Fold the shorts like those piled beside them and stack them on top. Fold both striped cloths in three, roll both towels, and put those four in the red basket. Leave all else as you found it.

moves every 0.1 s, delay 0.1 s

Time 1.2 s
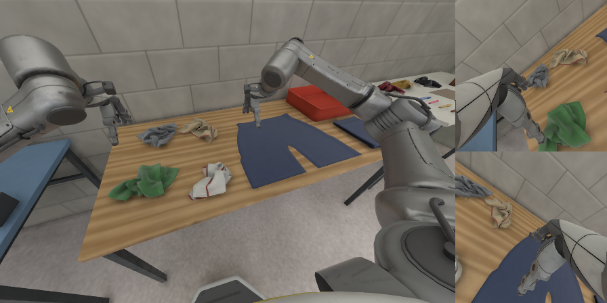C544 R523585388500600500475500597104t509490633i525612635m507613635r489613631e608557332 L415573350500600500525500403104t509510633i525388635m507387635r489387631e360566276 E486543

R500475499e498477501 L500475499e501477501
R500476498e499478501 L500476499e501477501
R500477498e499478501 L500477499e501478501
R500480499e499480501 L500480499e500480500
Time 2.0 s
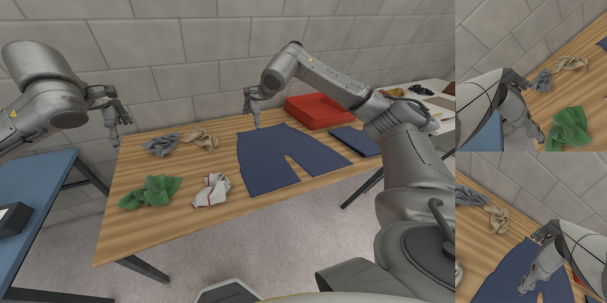C543 R523587388500600500475500597104t509490633i525612635m507613635r489613631e608557332 L415575351500600500525500403104t509510633i525388635m507387635r489387631e360566275 E486543

L500499499
hold
hold
B500498500
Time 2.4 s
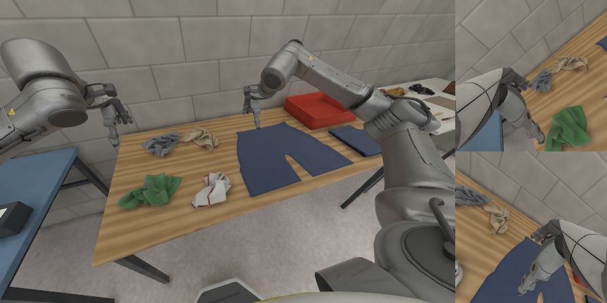C544 R523586388500600500475500597104t509490633i525612635m507613635r489613631e608557332 L415574350500600500525500403104t509510633i525388635m507387635r489387631e360565275 E486543

B500492501
L501499499 B501484501
B501476502
B502469503
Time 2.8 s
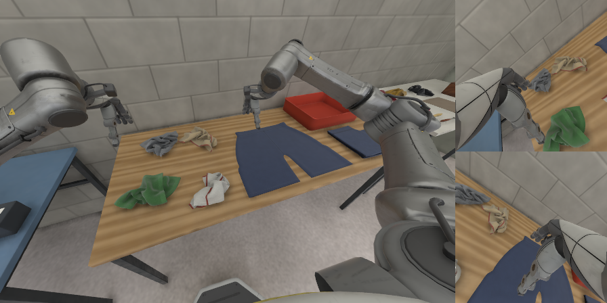C543 R523585388501600500475500597104t509490633i525612635m507613635r489613631e608557332 L415574351500600500525500403104t509510633i525388635m507387635r489387631e360565275 E486543

B502461503
B503455504
B503449504
B503443505
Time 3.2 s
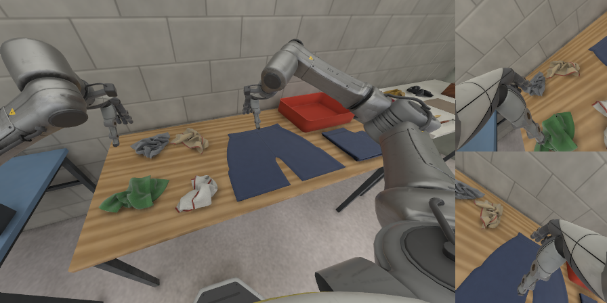C543 R523586388500600500475500597104t509490633i525612635m507613635r489613631e606557331 L415574350500600500525500403104t509510633i525388635m507387635r489387631e358565275 E486543

B503438505
B504434506
B504431505
B504428506
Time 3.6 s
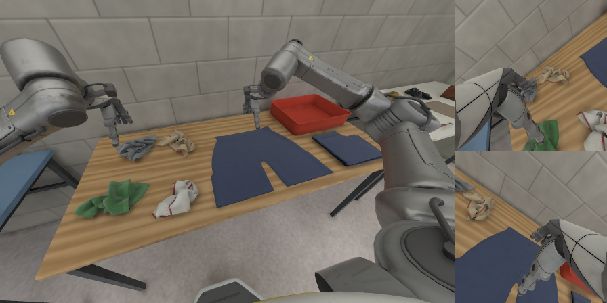C543 R523586388500600500475500597104t509490633i525612635m507613635r489613631e605557331 L415574350500600500525500403104t509510633i525388635m507387635r489387631e357565275 E486543

B504426506
B504424506
B504424506
B504424507
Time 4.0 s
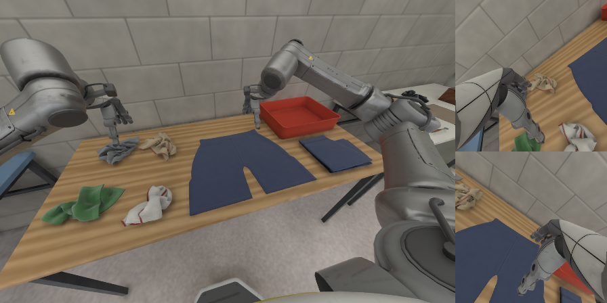C544 R523586388500600500475500597104t509490633i525612635m507613635r489613631e604557330 L415574350500600500525500403104t509510633i525388635m507387635r489387631e356565274 E486543

B504426506
B504428506
B504432505
B504435506
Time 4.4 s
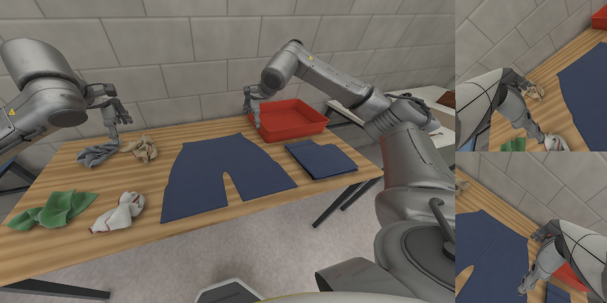C544 R523586388500600500475500597104t509490633i525612635m507613635r489613631e604557330 L415574350500600500525500403104t509510633i525388635m507387635r489387631e356565274 E486543

B503439505
B503444505
B503450504
B502456503
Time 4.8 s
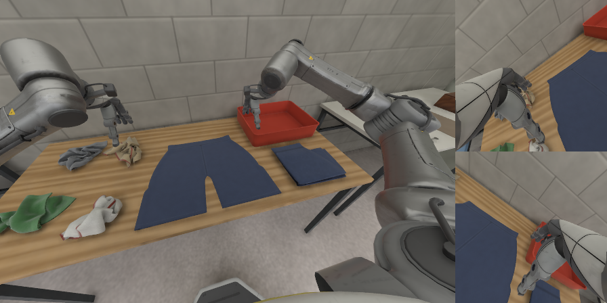C544 R523586388500600500475500597104t509490633i525612635m507613635r489613631e605556331 L415574350500600500525500403104t509510633i525388635m507387635r489387631e357565274 E486543

B502463503
B502470503
B501478502
B500485501
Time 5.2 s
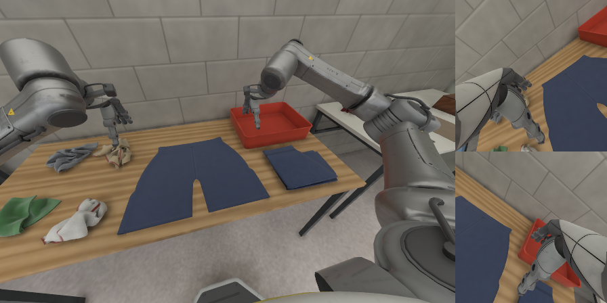C544 R523586388500600500475500597104t509490633i525612635m507613635r489613631e606556331 L414574350500600500525500403104t509510633i525388635m507387635r489387631e358565275 E486543

hold
hold
hold
hold
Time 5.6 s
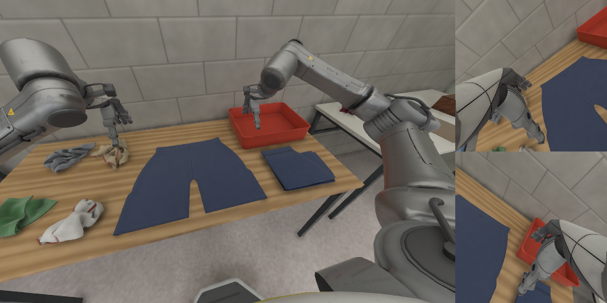C544 R523586388500600500475500597104t509490633i525612635m507613635r489613631e608556332 L415574350500600500525500403104t509510633i525388635m507387635r489387631e360565275 E486543

hold
hold
B502500500
B509500500
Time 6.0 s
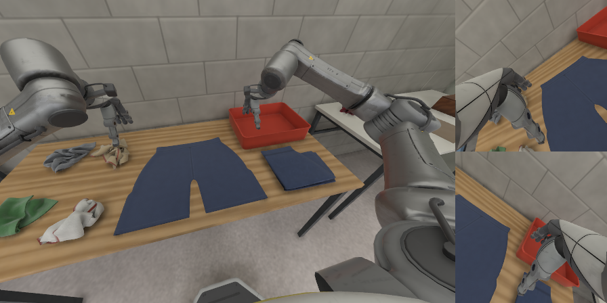C544 R523586388500600500475500597104t509490633i525612635m507613635r489613631e608556332 L415574350500600500525500403104t509510633i525388635m507387635r489387631e360565275 E486543

B521500500
B532500500
B540500500
B544500500
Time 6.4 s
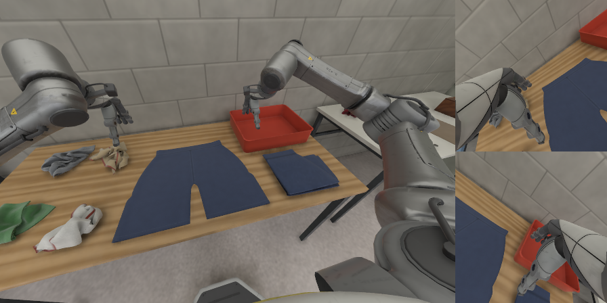C543 R523586389500600500475500597104t509490633i525612635m507613635r489613631e608557331 L415574351500600500525500403104t509510633i525388635m507387635r489387631e360565275 E486543

B545500500
B539500500
B531500500
B519500500
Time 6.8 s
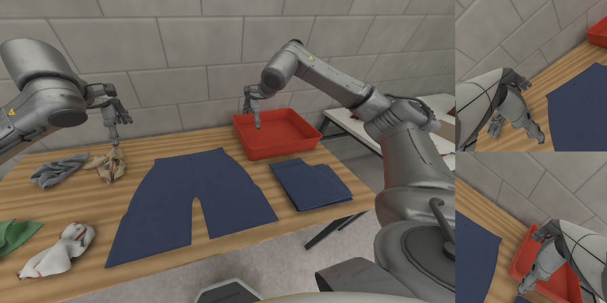C544 R523586388500600499475501597104t509490633i525612635m507613635r489613631e609556329 L415575350500600499525499403104t509510633i525388635m507387635r489387631e361565272 E486543

hold
hold
hold
hold
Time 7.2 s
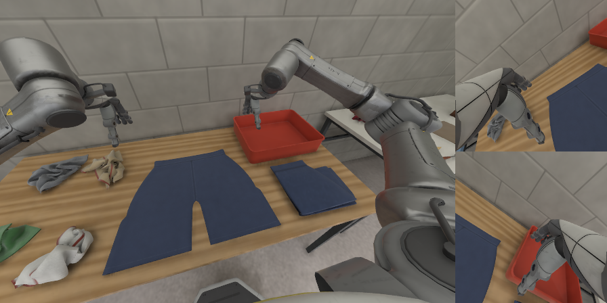C544 R523585387500600500475500597104t509490633i525612635m507613635r489613631e608556332 L415574350500600500525500403104t509510633i525388635m507387635r489387631e360565275 E486543

hold
hold
hold
hold
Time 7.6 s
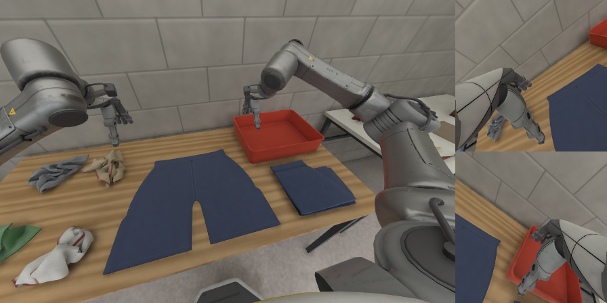C544 R523586388500600500475500597104t509490633i525612635m507613635r489613631e608556331 L415574350500600500525500403104t509510633i525388635m507387635r489387631e360565275 E486543

L500509503500507500500t500499500i500501500m500501500r500501500
L499520511500514500500t501496501i500504501m500504500r500504500
L497526515501517500500t501493501i500507501m500508500r500508500
R499500500 L497525515501517501500t501491500i500509500m500510500r500510500
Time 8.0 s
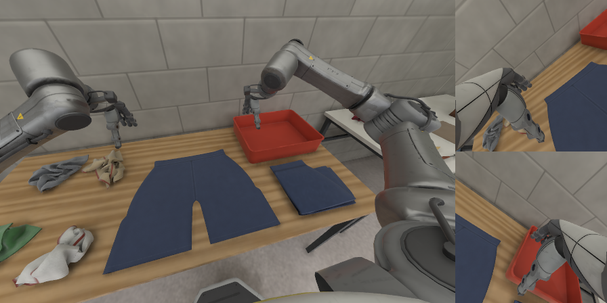C543 R523586388500600500475500597104t509490633i525612635m507613635r489613631e608556332 L415579354500600499512499401101t509507634i525390635m506390635r489390631e359568274 E486543

L498525514501517501500t502490500i500510500m500511500r500510500
L499525513501517500500t502490500i500510499m500510500r500510500
L498524514501517500500t502490500i500510500m500511500r500510500
L498524514501517500500t502490500i500510500m500511500r500511500
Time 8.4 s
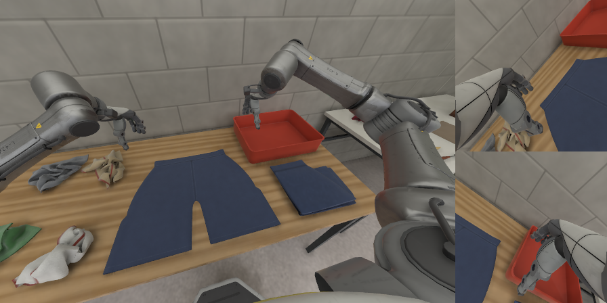C544 R523586388500600500475500597104t509490633i525612635m507613635r489613631e608557332 L414590360499600500488500401075t511495634i525404635m506403635r489403631e359574271 E486543

L498524514501517500500t502490500i500510500m500511500r500511500
L498525514501517500500t500496500i500503500m500501500r500506500
L498525514501517500500t501485498i500509499m500504499r500504500
L498524513501517501500t500501500i500502500m500502500
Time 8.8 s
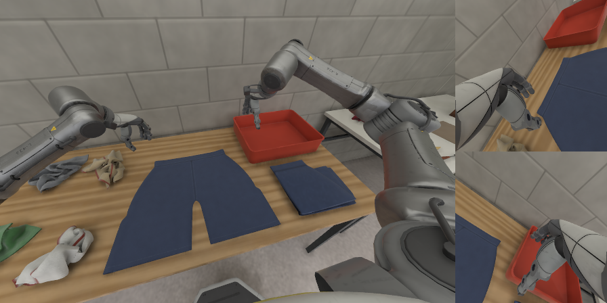C544 R523586388500600500475500597104t509490633i525612635m507613635r489613631e608557332 L413601366499600501464500407056t513485634i525413635m506413635r489414631e360578271 E486543

L498524513501517501500t500499500i500502500
L499524514501516500500t499504501
L499524514501516500500
L498524514501517500500
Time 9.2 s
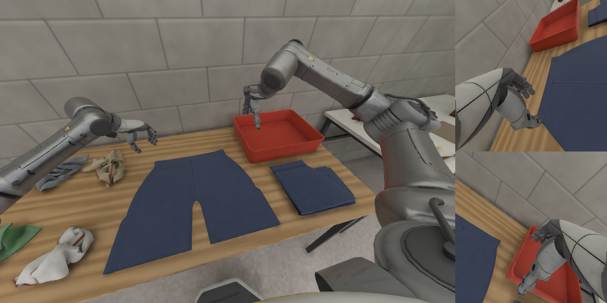C544 R523586388500600500475500597104t509490633i525612635m507613635r489613631e608556332 L412611373498600502442501418051t513483634i525416635m506416635r489415631e363582273 E486543

L498524514501517501500
L498524514501517501500
L498524514501517501500
L498524513501517501500
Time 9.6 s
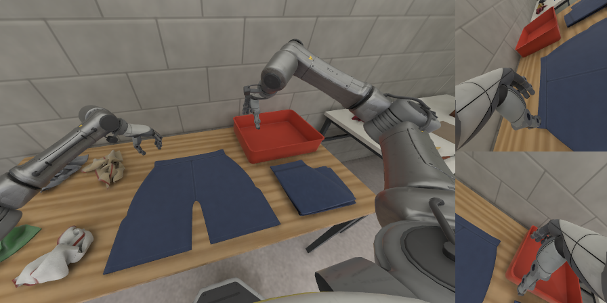C544 R523586388500600500475500597104t509490633i525612635m507613635r489613631e608556332 L411622379498600503424501435051t513483634i525416635m506416635r489415631e367584278 E486543

L498524513501517501500
L498524514501517501500
L499524514501517501500
L499522513501516501500
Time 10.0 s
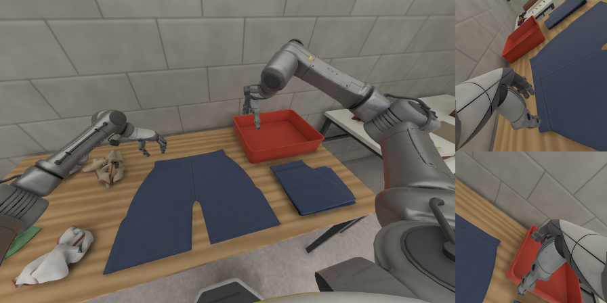C544 R523586388500600500475500597104t509490633i525612635m507613635r489613631e608556332 L410632385498600504411500455051t513483634i525416635m506416635r489415631e375585286 E486543

L499513507501510500500
L500504502
hold
L499498498500500501500
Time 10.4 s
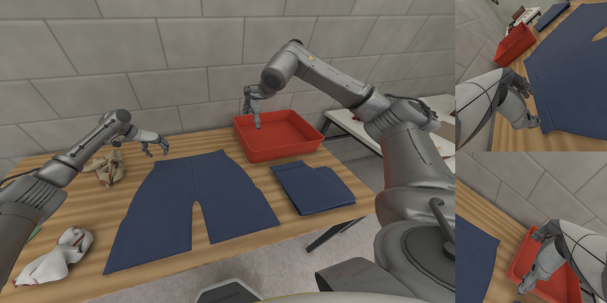C544 R523586388500600500475500597104t509490633i525612635m507613635r489613631e608556331 L410637388499600505406501467051t513483634i525416635m506416635r489415631e382585293 E486543

L499499498
L500499499
hold
hold
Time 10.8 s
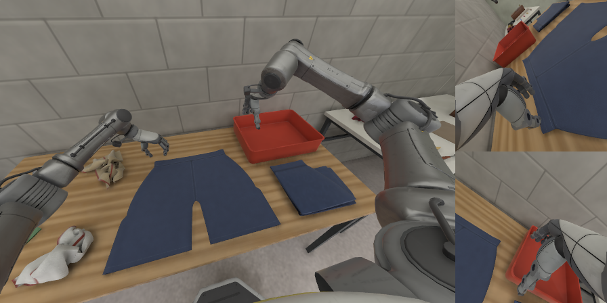C544 R523586388500600500475500597104t509490633i525612635m507613635r489613631e608556332 L410637388498600505406500467051t513483634i525416635m506416635r489415631e382585293 E486543

L500498498
L500497497
hold
hold
hold
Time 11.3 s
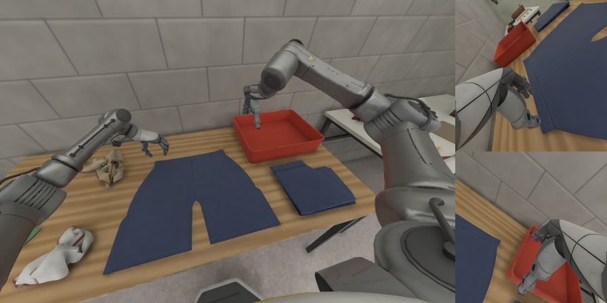C544 R523586388500600500475500597104t509490633i525612635m507613635r489613631e608556332 L410637388498600505406500467051t513483634i525416635m506416635r489415631e382585293 E486543

R499500498
R493502495499499502500
R481506488496497506500e494505504
R468510480492496511500e490508506
R455514470488495515500e486511508
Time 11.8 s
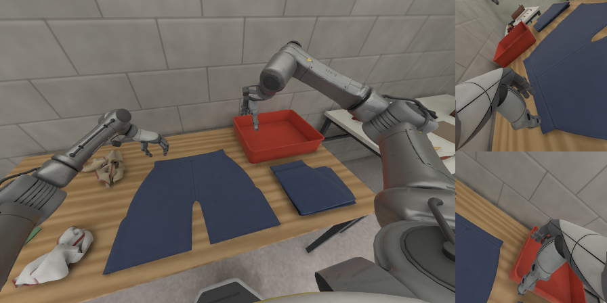C544 R519587386497600497473502596104t509490633i525612635m507613635r489613631e607557332 L410637388498600505406500467051t513483634i525416635m506416635r489415631e382585293 E486543

R444516460484494519500e486514508
R435514449480494524500e481517509
R428510437473496527500e480523509
R425503427466497529500e475525510
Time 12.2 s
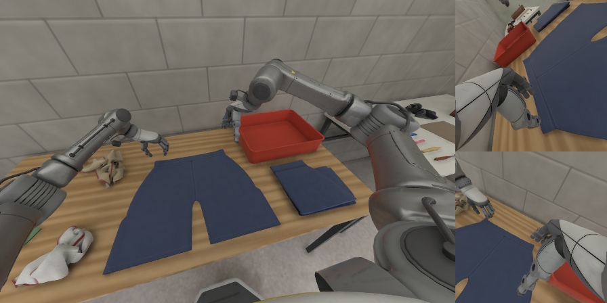C544 R497593370473593475464514592104t509490633i525612635m507613635r489613631e602562335 L410637388498600505406500467051t513483634i525416635m506416635r489415631e382585293 E486543

R426493422459500530500e473527509
R429482420451503529500e471529508
R434472424443506527500e469533506
R440466434436509522500e467535504
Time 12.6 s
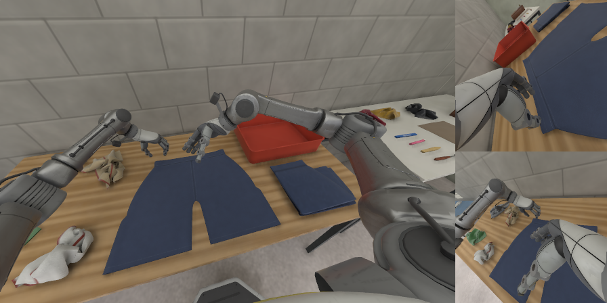C544 R465589338443550435452545576104t509490633i525612635m507613635r489613631e591571339 L410637388498600505406500467051t513483634i525416635m506416635r489415631e382585293 E486543

R445465449430512516500e464536502
R448472465425514509500e462536500
R450486480422515502500e460537497
R450505493420517493500e459537494
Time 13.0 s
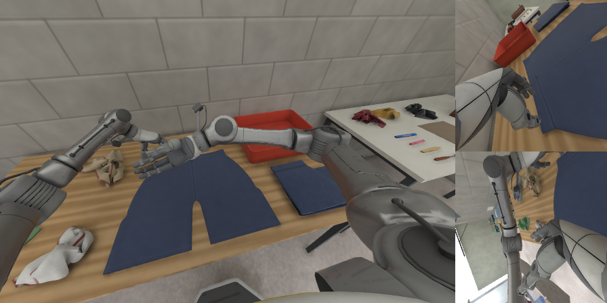C544 R441573316429467438445581520104t509490633i525612635m506613635r489613631e576583341 L410637388498600505406500467051t513483634i525416635m506416635r489415631e382585293 E486543

R449524502418518485500e457533492
R449537508418520480500
R452545510419521476500
R457546506422521475500
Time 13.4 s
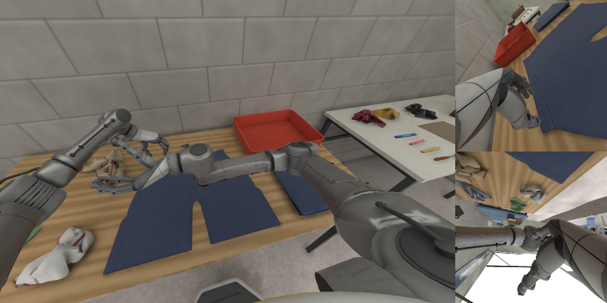C544 R419579319414451514453566441104t509490633i525612635m506613635r489613631e559596338 L410637388498600505406500467051t513483634i525416635m506416635r489415631e382585293 E486543

R464546498427521474500e453502496
R473547487433522474500e455498496
R482547476439522473500e458497494
R489545466445521473500e460497492
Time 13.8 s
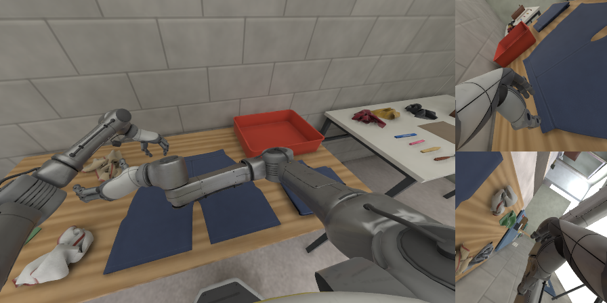C544 R404601321421524556443504418104t509490633i525612635m506613635r489613631e540599336 L410637388499600505406500467051t513483634i525416635m506416635r489415631e382585293 E486543

R496540459451520473500e464496492
R502535456458519474500e467495492
R506529455465517475500e470495492
R509523458471515477500e474495492
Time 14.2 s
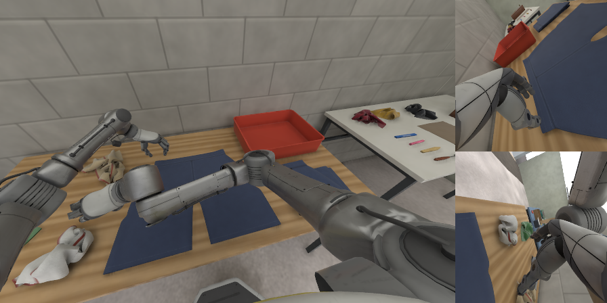C544 R403621305456583535418480446104t509490633i525612635m506613635r489613631e525599332 L411637388499600505406500467051t513483634i525416635m506416635r489415631e382585293 E486543

R511518462477513479500e478496492
R511513467482511482500e482496493
R510509474487509485500
R508505481491506489500
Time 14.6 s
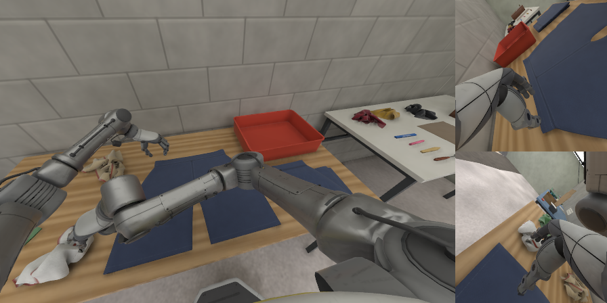C544 R408631289489599508405492469104t509490633i525612635m506613635r489613631e516598329 L411637388499600505406500467051t513483634i525416635m506416635r489415631e383585293 E486543

R506503489495503493500
R503501494
hold
hold
